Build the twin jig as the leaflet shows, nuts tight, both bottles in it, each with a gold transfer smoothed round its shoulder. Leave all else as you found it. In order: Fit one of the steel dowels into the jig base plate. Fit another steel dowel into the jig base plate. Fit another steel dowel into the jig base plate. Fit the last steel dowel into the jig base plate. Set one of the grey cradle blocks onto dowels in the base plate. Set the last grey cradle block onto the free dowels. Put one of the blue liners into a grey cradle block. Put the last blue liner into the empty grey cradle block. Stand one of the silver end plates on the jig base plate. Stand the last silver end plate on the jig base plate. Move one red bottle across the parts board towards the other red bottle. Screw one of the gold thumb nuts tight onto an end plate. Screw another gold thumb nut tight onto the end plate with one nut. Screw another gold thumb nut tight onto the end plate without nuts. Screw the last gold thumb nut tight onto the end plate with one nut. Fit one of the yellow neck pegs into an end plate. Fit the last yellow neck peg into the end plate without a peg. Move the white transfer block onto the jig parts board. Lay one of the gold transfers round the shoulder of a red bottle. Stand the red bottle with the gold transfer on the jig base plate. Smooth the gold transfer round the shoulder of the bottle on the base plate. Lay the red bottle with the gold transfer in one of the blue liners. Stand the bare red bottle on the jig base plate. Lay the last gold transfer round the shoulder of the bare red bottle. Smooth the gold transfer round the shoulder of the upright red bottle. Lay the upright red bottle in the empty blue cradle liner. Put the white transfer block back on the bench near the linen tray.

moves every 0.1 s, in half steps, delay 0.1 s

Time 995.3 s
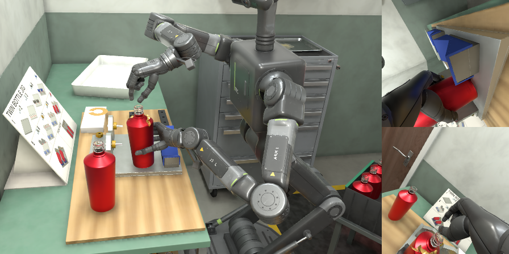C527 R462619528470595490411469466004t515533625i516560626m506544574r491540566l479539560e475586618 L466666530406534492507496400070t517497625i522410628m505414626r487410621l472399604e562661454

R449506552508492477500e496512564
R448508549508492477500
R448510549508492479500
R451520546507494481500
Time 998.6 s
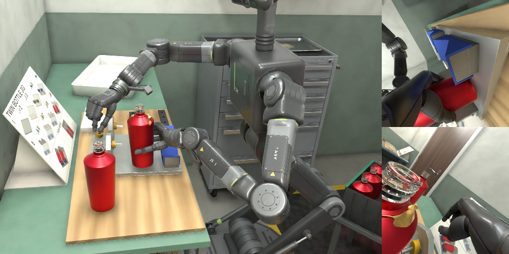C527 R432649527474586456456449426004t515533625i516560626m506544574r491540566l479539560e474617643 L466666530406534492507495400071t513496625i522407628m505413626r487410621l472395601e562661454

R500498500497498501500
R501496503 Lt502450491i498522501
hold
hold
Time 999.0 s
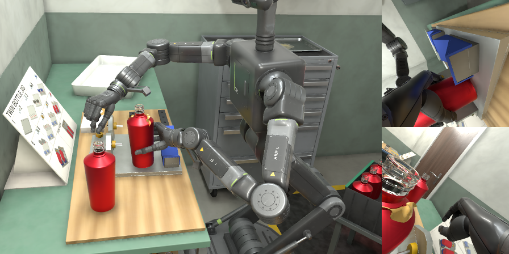C527 R431649526474585454459447426004t515533625i516560626m506544574r491540566l479539560e474617643 L466666530406534492507495400070t515496625i522408628m505413626r487410621l472395602e562661454

Li499527500m500521495
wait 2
R502478501t500499500i500502500 Lt501450491i499523501l499502501
R502458501t499493500i499507500
R504442501t499488500i499512500
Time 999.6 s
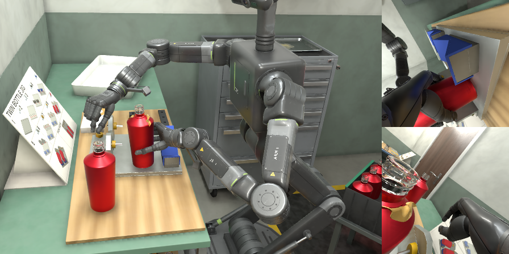C527 R431646526474585454458447426005t515533625i516561626m506544574r491540566l479539560e474614642 L466666530406534492507495400070t515496625i522408628m504413626r487410621l472396603e562661454

R506438502503500499500t500484500i500516500 Lt501451491i499527501
R511438500506506496500t500483500i500518500e499444496
R517442495509512493500t500482499i500518499
R524450492512516490500t500482499i500517499
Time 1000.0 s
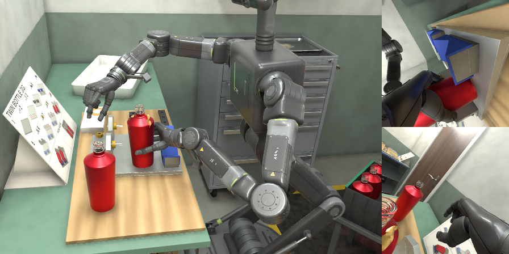C527 R432635526474587457455450426033t515514625i515581626m506544574r491540566l479539560e474604641 L466666530406534492507495400071t515496625i522407628m504413626r487410621l471397603e562661454

R529452489516520486500t500482500i500517500 Li498529500
R531456490518524485500t500482499i500516499
R531458490520524486500i500510498
R531460490520524486500 Li499524500l501500500
